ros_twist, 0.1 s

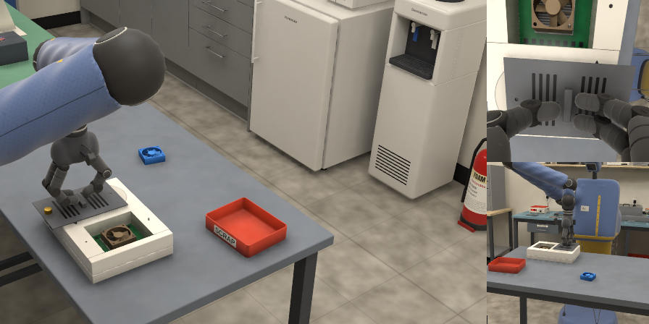R 600 -82 84, 0 0 -100, -100 4 0, 16, tips 0 -20 158, 15 18 160, -15 18 160. Camera 14 -1387 1020, 55 66 -51, 79 -62 5

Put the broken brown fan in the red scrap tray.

twist: {linear: {x: 0.000, y: -0.003, z: 0.091}, angular: {x: 0.00, y: 0.00, z: 0.00}}
gripper: {position: 0.023}
thumb: {thumb_x: 0.000, thumb_y: 0.000, thumb_z: 0.000}
index: {index_x: 0.000, index_y: 0.000, index_z: 0.000}
middle: {middle_x: 0.000, middle_y: 0.000, middle_z: 0.000}
